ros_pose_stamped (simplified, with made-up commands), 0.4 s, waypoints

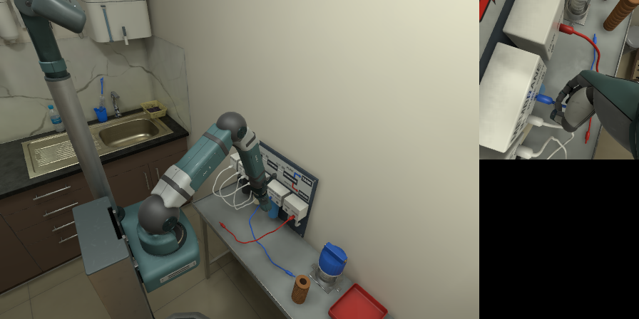R 591 151 976, 39 62 -68, -7 -72 -69, 0, tips 18 38 106, 19 53 107, 7 44 70. Base. Camera -49 -564 1933, 45 67 -59, 84 -55 3
pose: {position: {x: 0.5914, y: 0.1508, z: 0.9762}, orientation: {x: -0.911, y: 0.107, z: -0.171, w: 0.361}}
gripper: {position: 0.0000}
thumb: {thumb_x: 0.0178, thumb_y: 0.0376, thumb_z: 0.1059}
index: {index_x: 0.0194, index_y: 0.0527, index_z: 0.1071}
middle: {middle_x: 0.0066, middle_y: 0.0436, middle_z: 0.0702}
base: {forward: 0.0000, left: 0.0000, turn_left: 0.000}

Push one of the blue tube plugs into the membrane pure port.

pose: {position: {x: 0.6003, y: 0.1528, z: 0.9759}, orientation: {x: -0.911, y: 0.107, z: -0.171, w: 0.360}}
thumb: {thumb_x: 0.0217, thumb_y: 0.0631, thumb_z: 0.0877}
index: {index_x: 0.0244, index_y: 0.0302, index_z: 0.0896}
middle: {middle_x: 0.0066, middle_y: 0.0438, middle_z: 0.0653}
base: {forward: -0.0001, left: 0.0000, turn_left: 0.000}
